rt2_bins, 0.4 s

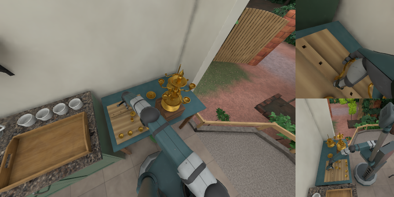R 224 691 48, -11 -22 -97, 31 92 -24, 70, tips 15 6 125, 20 80 126, 4 103 124. Base. Head 40 56. Camera -6 219 895, 43 36 -83, 64 -77 0

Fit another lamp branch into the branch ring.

0 128 128 133 127 128 128 107 128 128 128 128 128 128 128 128 128 128 128 128 128 128
